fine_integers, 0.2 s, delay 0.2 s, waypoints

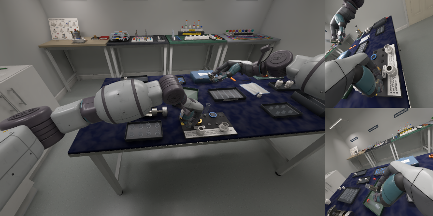R 859 -292 197, -3 82 -57, 100 1 -3, 12, tips 22 35 153, 24 78 154, 9 56 79. L 683 -151 39, 0 1 -100, -50 87 0, 13, tips 21 -40 153, 30 -72 154, 6 -75 154. Base. Head -1 40. Camera 256 -2 504, 76 -2 -65, -2 -100 0
85914,-29157,19727,-16321,-16239,-8259,1187,2219,3456,15308,2404,7758,15437,872,5608,7859,68292,-15130,3933,-8101,30343,82,1292,2126,-4023,15277,3034,-7225,15448,589,-7486,15374,0,0,0,-234,7033

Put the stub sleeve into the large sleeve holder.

85925,-29171,19675,-16396,-16172,-8310,0,2591,5719,14573,2731,5721,14768,870,5512,7939,68289,-15142,5724,-8079,30383,57,9,2244,-4999,14971,3010,-6672,15271,602,-7226,15277,-25,46,-4,-255,7044
